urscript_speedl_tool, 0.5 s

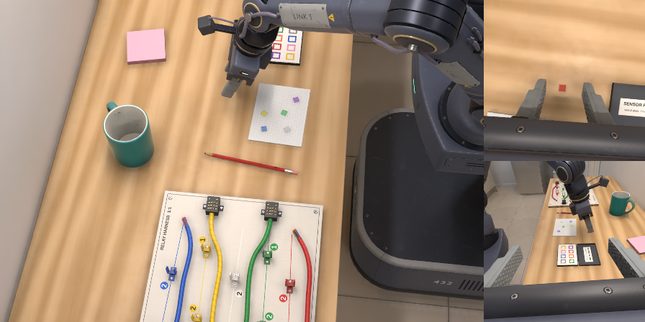R 74 937 1122, -10 30 -95, -99 -4 9, 110. L -58 1128 816, -33 94 4, 11 0 99, 46. Camera 1165, -3 87 49, 100 3 0

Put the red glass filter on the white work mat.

speedl(in_tool([0.000, 0.000, 0.000, 0.00, 0.00, 0.00]), a=5) # right
rq_move(0) # right
speedl(in_tool([-0.003, -0.003, 0.018, 0.00, 0.00, 0.02]), a=5) # left
rq_move(209) # left
